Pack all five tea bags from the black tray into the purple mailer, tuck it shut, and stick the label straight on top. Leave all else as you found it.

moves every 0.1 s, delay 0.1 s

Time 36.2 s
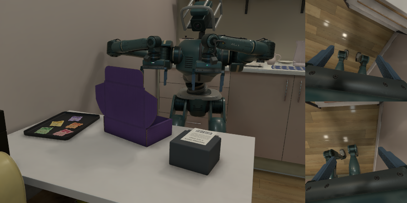C515 R501568588500600500402500520110e443524635 L560564537500600500402499520110e630520561

hold
R500498500 L500498500
R500494500e500494500 L500494500e500494500
R500489500e500488500 L500489500e500488500
R500484500e500483500 L500484500e500483500
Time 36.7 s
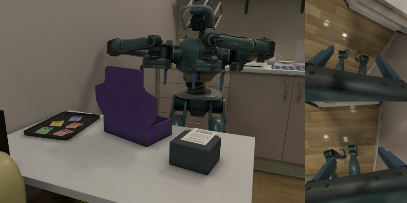C515 R501567588501600500402500520110e443523635 L560562537499600500402499520110e630519561

R500479500e500480500 L500479500e500480500
R500474500e500477500 L500474500e499477500
R500473500e500477499 L500473500e499476500
R500477500e500478500 L500477500e500477500
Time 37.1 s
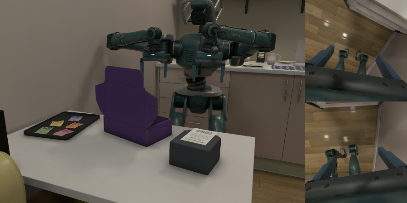C515 R501557588501600500402501520110e443515635 L560553537499600500402499520110e630510561

R500478500e500478500 L500478500e500478500
R500480500e500478500 L500480500e500479500
R500480500e500479500 L500479500e500479500
R500479500e500479500 L500479500e500479500
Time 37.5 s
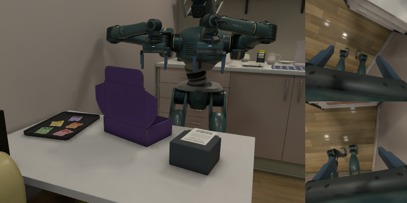C515 R501547588500600500402500520110e443505634 L560543537499600500402499520110e630501561

R500478500e500479500 L500479500e500479500
R500478500e500479500 L500479500e500479500
R500481500e500479500 L500480500e500480500
R500482500e500480500 L500481500e500480500
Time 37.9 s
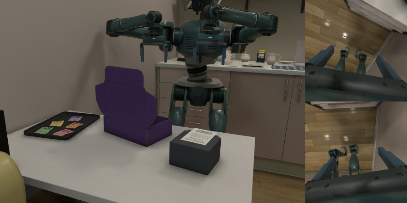C515 R501538588500600500402500520110e443496634 L560534537499600500402499520110e630491561

R500479500e500480500 L500480500e500479500
R500479500e500480500 L500479500e500479500
R500480500e500480500 L500479500e500480500
R500481500e500480500 L500481500e500481500
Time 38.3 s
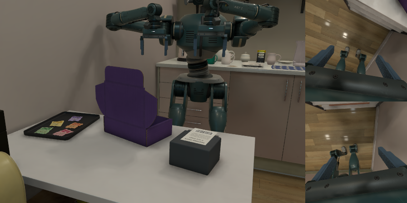C515 R501529588500600500402500520110e443487634 L560525537499600500402499520110e630482561

R500481500e500480500 L500482500e500481500
R500483500e500481500 L500483500e501481500
R500486500e499482500 L500486500e501483499
R500491500e499488501 L500491500e502489500
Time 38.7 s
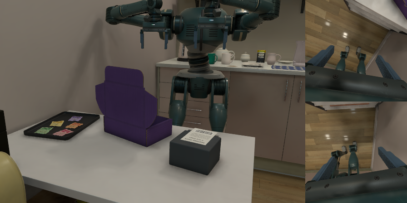C515 R501521588500600500402500520110e443479635 L560517537499600500402499520110e630474561

L500497500
hold
hold
hold
hold
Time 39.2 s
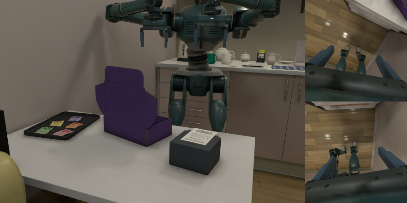C515 R501520588500600500402500520110e443476635 L560516537500600500402499520110e630471561

R500500500 B501500501
B507500504
B517501509
B528502514
B537503519
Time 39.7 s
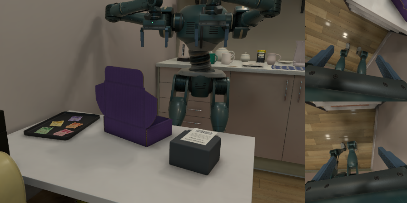C515 R501520585500600500402501518110e443476630 L561515534500600500402500519110e631471559

B546504524
B553504529
B559505532
B564505534
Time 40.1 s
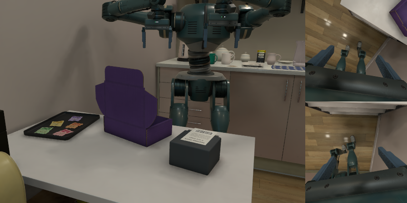C515 R505520561500600500401501511110e443476602 L567516515499600500401499512110e636471544

B567506535
B567506536
B567506536
B565505535
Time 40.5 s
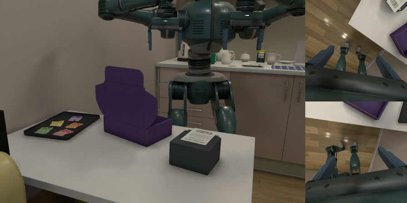C515 R513520525501600500400501501110e447476560 L580516486499600500400499502110e645471523

B561505533
B554505529
B548504526
B539503521
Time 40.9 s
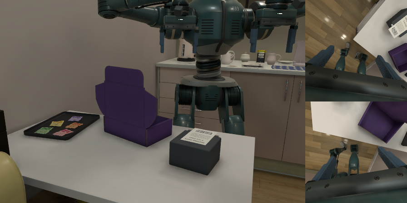C515 R524520493500600500400500491110e455476521 L595516461499600500400499492110e656471504

B530502516
B520501511
B510500506
hold
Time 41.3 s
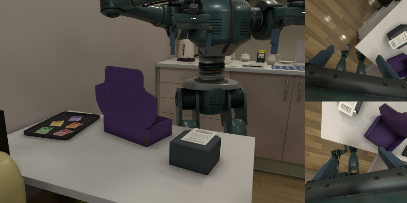C515 R531520477500600500401500486110e461476502 L604516448499600500401499487110e662471495

hold
hold
hold
hold
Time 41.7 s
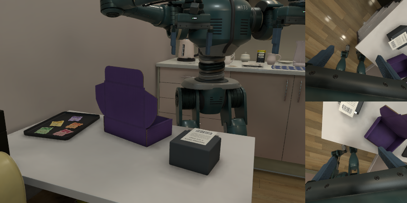C515 R531520477500600500401500486110e461476501 L604516448499600500401499486110e662471495

hold
hold
hold
R502501501501501499500
R505501504502502497500
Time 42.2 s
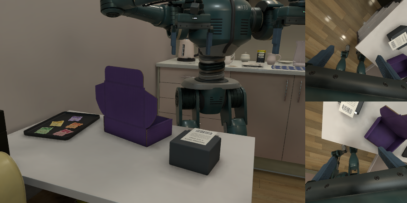C515 R531520476501600500401501486110e461476501 L604516448499600500401499486110e662471494

R509502507504503495500
R513503510506505493500
R518502513509507491500
R522501517511509489500e499500501
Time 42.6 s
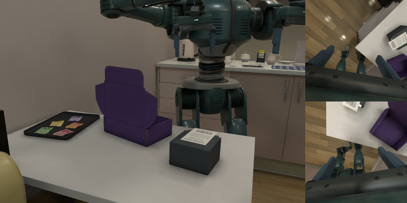C515 R536521480509599507401510492110e461477501 L604516448499600500401499486110e662471494

R525500520514511487500e499499502
R529497522517514485500
R532492523520517484500
R535487523523519484500e497505502
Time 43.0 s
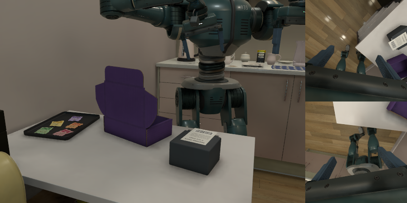C515 R548520489532591525405529515110e461477501 L604516448499600500401499486110e662471494

R537482521526522484500e498504502
R538476517530524484500e498504502
R538470512535527484500
R536465503539529485500
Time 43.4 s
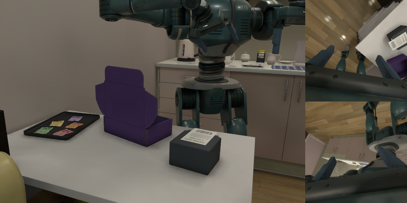C515 R564511497563566542426533558110e460479502 L604516448499600500401499486110e662471494

R533462494543530487500e497506503
R529461482547531488500e497505503
R524464471550532490500e497508503
R518470460554533491500e498509504
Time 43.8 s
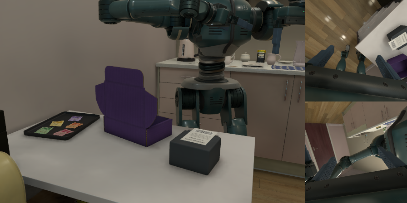C515 R577495492590524536466491593110e459482503 L604516448499600500401499486110e662471494

R513478450558533492500e497509503
R507488445560532493500e498508501
R501498445560531493500
R496507449560530493500
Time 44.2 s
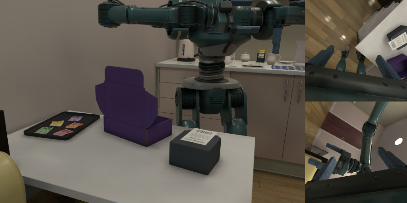C515 R582487471600499496501420560110e458486503 L604516448499600500401499486110e662471494

R493515454560528493500
R490524461559527493500
R487532469558527493500
R484538478556527493500e503505497
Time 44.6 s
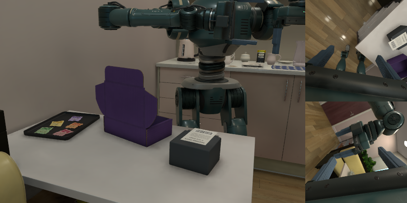C515 R578496452590511457499404474110e459488503 L604516448499600500401499486110e662471494

R482543488553528494500e502503497
R480545498551528495500e504505497
R479544507549528497500e502503497
R478542514545528499500e504504496
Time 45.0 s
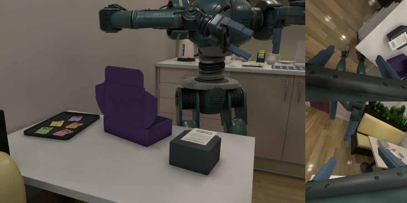C515 R570514449571544445468450419110e459490502 L604516448499600500401499486110e662471494

R477540521541528501500
R476536526538528502500
R476531530535527504500
R476526532531525507500e505504495
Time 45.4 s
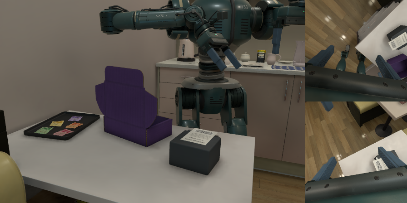C515 R560530459548576456434499425110e460492501 L604516448499600500401499486110e662471494

R476522532527523508500e505506496
R476518532524521509500e503503497
R476513531521520510500e503503497
R478509529518518510500e504504497
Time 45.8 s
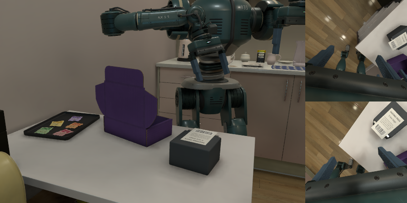C515 R549539473526594477412513455110e461493500 L604516448499600500401499486110e662471494

R480506526515515510500e501503498
R482504522512512509500e503501498
R484502519509510509500e502503498
R487501515507508507500
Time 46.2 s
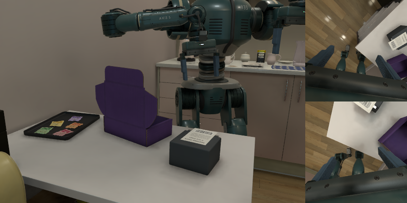C515 R541541484509599493403507477110e462494499 L604516448499600500401499486110e662471494

R490500511506506506500
R493500508504504504500
R496500504502502502500
R498500501501501501500
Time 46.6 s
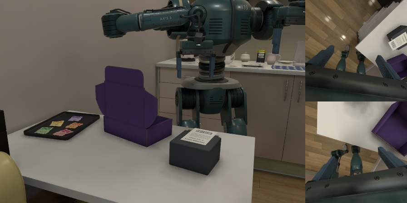C515 R537541488501600500401501485110e463495499 L604516448499600500401499486110e662471494

R500500500
hold
hold
R492498498499503500462
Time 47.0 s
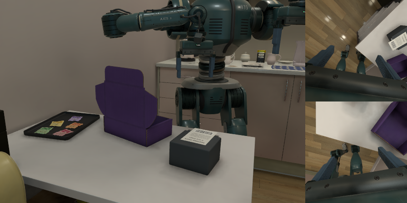C515 R537541488500600500401500486110e463495498 L604516448499600500401499486110e662471494

R482495496499506500500
R468490494499510501500
R457487492499514501500
R449485490498516502500
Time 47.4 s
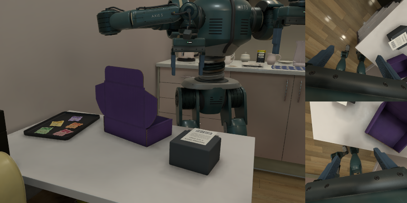C515 R527538486499600499400499497084e457493505 L604516448499600500401499486110e662471494

R446484490498517502500
R445483490498517502500
R446484490498517502500
R446484490498518502500
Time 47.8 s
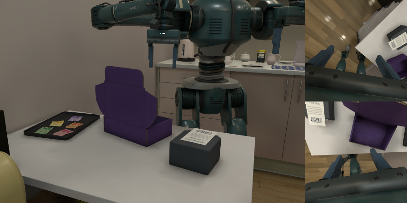C515 R504531482496600497403497523072e447487526 L604516448499600500401499486110e662471494

R445484490498518502500
R445485491499517502500
R445487492498517502500
R445491495498518502500e498498523
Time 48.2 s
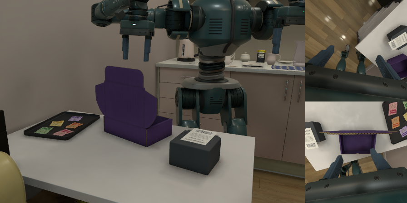C515 R481525479493600496412496547072e444483541 L604516448499600500401499486110e662471494

R444494498498518502500e499499521
R444499500498517502500e500498520
R445505502498517502500e500498519
R449515503498517502500e501497515
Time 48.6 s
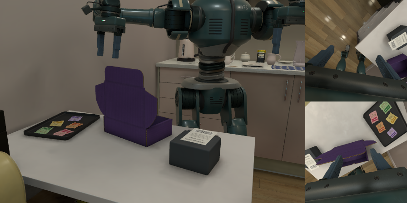C515 R456523478490599496428495569072e443482551 L604516448499600500401499486110e662471494

R453524502498518502500
R457533503499518503500
R460538502498517503500
R461541502498517502500
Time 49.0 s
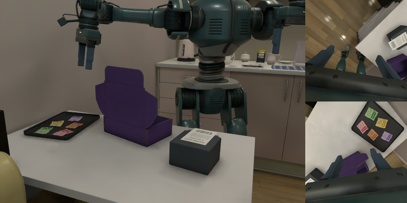C515 R437534479486599497448495585072e444481556 L604516448499600500401499486110e662471494

R461541503498517502500
R461541502498517502500
R461542502498518502500
R462542502498518502500
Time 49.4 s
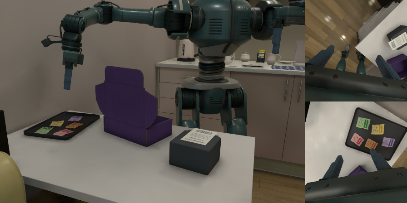C515 R420552481482598498472496596072e443481554 L604516448499600500401499486110e662471494

R463541502498517502500
R464539502498516502500
R467536501498515502500
R475527501498512501500
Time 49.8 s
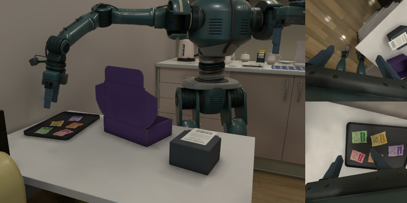C515 R403569483480598501497498600072e443484545 L604516448499600500401499486110e662471494

R484518500498508501500
R492509499
hold
hold
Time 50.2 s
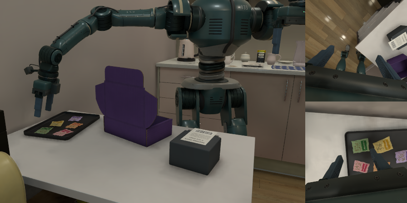C515 R397576483479598501507500600072e444487538 L604516448499600500401499486110e662471494

R501500500
hold
R500505502
R500512504501501500500
R500520506501502499500
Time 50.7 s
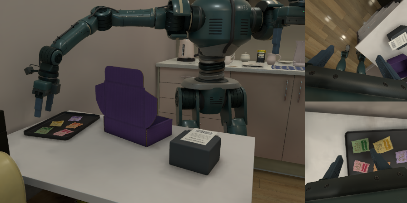C515 R397577483478598501507500600072e444487538 L604516448499600500401499486110e662471494

R499525507
R498526507500501500500
R498524506
R498520503
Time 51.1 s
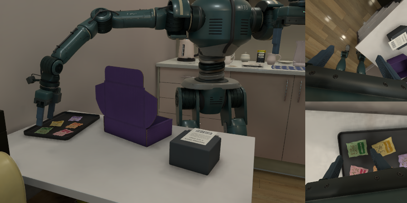C515 R397587486479598503509499600072e445490534 L604516448499600500401499486110e662471494

R497516500
R498512500
R498509500
R499507500
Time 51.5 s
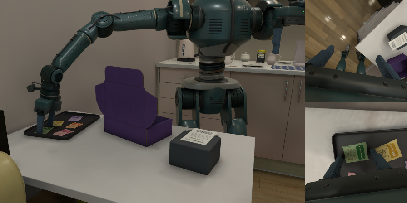C515 R396594487479598503510499600072e446494530 L604516448499600500401499486110e662471494

hold
hold
R500503500
R500500500
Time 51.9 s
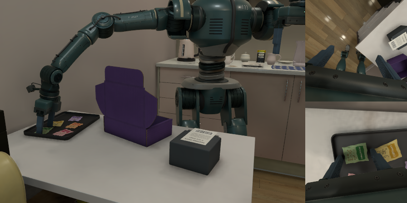C515 R396594487480598504510498599072e446495529 L604516448499600500401499486110e662471494

R499500500
R500500499
R500500499
hold
